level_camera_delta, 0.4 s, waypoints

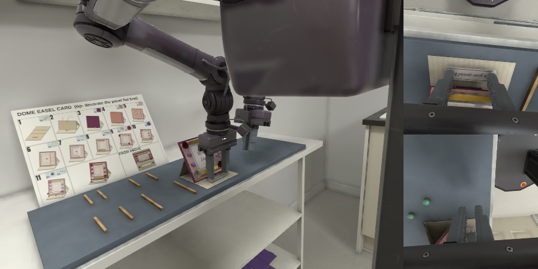R 132 240 753, -20 97 -17, 66 1 -75, 12. L 24 279 665, -6 100 7, -75 0 -66, 48. Base. Camera 1221, -2 24 97, 100 8 0

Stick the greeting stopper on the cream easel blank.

R500500500 L500510501500500500500 B500500500
